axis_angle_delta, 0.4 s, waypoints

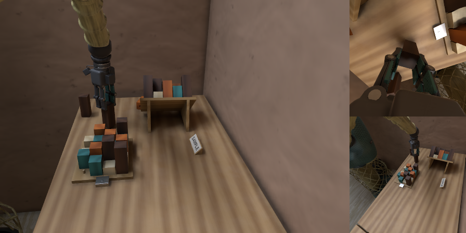R 671 -84 114, 1 1 -100, -93 -38 -1, 37. Base. Camera 335 -1075 591, 50 73 -47, 83 -55 3

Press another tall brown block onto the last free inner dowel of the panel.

position: -2.0 -3.3 7.6; rotation: 0.00 -0.03 1.00 5.1; gripper: 0.0
base: 0.0 0.0 0.0
